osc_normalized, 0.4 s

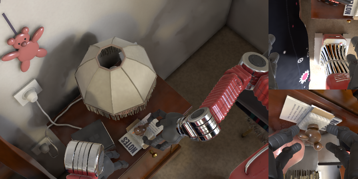R 559 40 741, 55 34 -77, -52 85 0, 45, tips 18 -31 146, 18 31 146, -18 31 146, -18 -31 146. L 522 268 909, 0 0 -100, 0 -100 0, 126, tips 18 74 147, 18 -74 147, -18 -74 147, -18 74 147. Camera 275 285 1941, 33 -23 -91, -69 -72 -6

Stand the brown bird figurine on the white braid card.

[-0.283, -0.175, 0.236, 0.000, 0.000, 0.000, 0.27, 0.000, 0.000, 0.000, 0.000, 0.000, 0.000, 0.000, 0.000, 0.000, 0.000, 0.000, 0.000, 0.000, 0.000, 0.000, 0.000, 0.000, 0.000, -1.00, 0.000, 0.000, 0.000, 0.000, 0.000, 0.000, 0.000, 0.000, 0.000, 0.000, 0.000, 0.000]
